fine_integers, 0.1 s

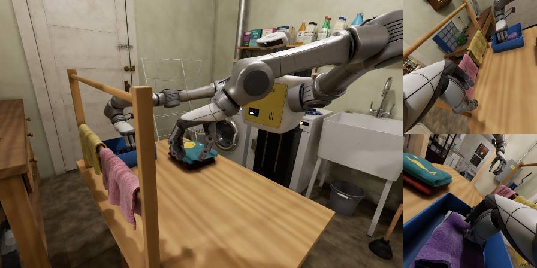R 711 -292 857, 0 28 -96, 1 96 28, 13, tips 16 33 134, 26 62 137, 7 64 137, -11 62 132. L 739 173 1033, 6 -7 -100, -63 77 -9, 35, tips 14 -25 134, 25 -76 135, 7 -76 135, -12 -76 131. Base. Camera 1026 521 1252, -63 -69 -34, -75 66 4
71138,-29180,85682,-106,-31092,-4373,1331,1571,3329,13421,2585,6160,13658,687,6401,13710,-1118,6167,13218,73863,17321,103260,-10440,29246,-1312,3459,1442,-2500,13356,2488,-7557,13516,659,-7602,13498,-1159,-7620,13142,0,0,0

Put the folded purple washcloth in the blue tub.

71134,-29073,85865,-95,-31081,-4680,2752,1554,2958,13373,2485,7560,13558,587,7401,13510,-1119,7205,13108,73867,17348,103260,-10443,29250,-1337,3509,1420,-2449,13390,2498,-7621,13507,631,-7598,13500,-1157,-7636,13146,8,-1,0
